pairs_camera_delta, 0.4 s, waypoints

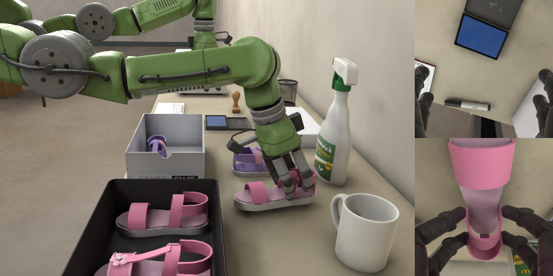R 164 88 672, 35 84 41, -18 -37 91, 40, tips 18 -28 146, 18 28 146, -18 26 146, -18 -25 146. L -12 -174 1051, -2 93 38, 36 36 -86, 126, tips 18 74 147, 18 -74 147, -18 -74 147, -18 74 147. Camera 384, 1 -93 -38

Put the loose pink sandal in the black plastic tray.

R: position x=-15 y=-32 z=-22 rotation rx=-1.1 ry=-15.9 rz=-4.2 grip=-18 thumb thumb_x=+0 thumb_y=+6 thumb_z=-2 index index_x=+0 index_y=-10 index_z=-3 middle middle_x=+0 middle_y=-10 middle_z=-2 ring ring_x=+0 ring_y=+10 ring_z=-3 | L: position x=+0 y=+0 z=+0
